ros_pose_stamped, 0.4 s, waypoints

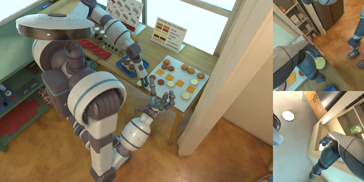R 280 -288 1309, 24 34 91, -17 -91 38, 119, tips 21 -14 152, 30 130 154, 6 130 154. L 436 57 885, 1 11 -99, 6 99 11, 90, tips 21 -3 153, 34 -114 155, 9 -112 154. Base. Camera -77 -603 1998, 32 45 -83, 77 -64 -5
right_pose: {position: {x: 0.2805, y: -0.2876, z: 1.3093}, orientation: {x: 0.104, y: 0.186, z: 0.971, w: 0.110}}
right_gripper: {position: 0.1190}
right_thumb: {thumb_x: 0.0214, thumb_y: -0.0136, thumb_z: 0.1519}
right_index: {index_x: 0.0299, index_y: 0.1297, index_z: 0.1536}
right_middle: {middle_x: 0.0058, middle_y: 0.1303, middle_z: 0.1545}
left_pose: {position: {x: 0.4362, y: 0.0574, z: 0.8846}, orientation: {x: 0.033, y: 0.998, z: 0.057, w: 0.003}}
left_gripper: {position: 0.0901}
left_thumb: {thumb_x: 0.0214, thumb_y: -0.0025, thumb_z: 0.1534}
left_index: {index_x: 0.0338, index_y: -0.1137, index_z: 0.1548}
left_middle: {middle_x: 0.0092, middle_y: -0.1123, middle_z: 0.1543}
base: {forward: 0.0000, left: 0.0000, turn_left: 0.000}

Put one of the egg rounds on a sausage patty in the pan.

right_pose: {position: {x: 0.2805, y: -0.2878, z: 1.3092}, orientation: {x: 0.104, y: 0.186, z: 0.971, w: 0.110}}
right_thumb: {thumb_x: 0.0212, thumb_y: -0.0135, thumb_z: 0.1519}
right_index: {index_x: 0.0300, index_y: 0.1295, index_z: 0.1536}
right_middle: {middle_x: 0.0057, middle_y: 0.1302, middle_z: 0.1545}
left_pose: {position: {x: 0.4372, y: 0.0521, z: 0.8798}, orientation: {x: 0.264, y: 0.964, z: 0.018, w: 0.003}}
left_gripper: {position: 0.0756}
left_thumb: {thumb_x: 0.0214, thumb_y: -0.0113, thumb_z: 0.1534}
left_index: {index_x: 0.0338, index_y: -0.1073, index_z: 0.1548}
left_middle: {middle_x: 0.0091, middle_y: -0.1043, middle_z: 0.1543}
base: {forward: -0.0001, left: 0.0000, turn_left: 0.000}
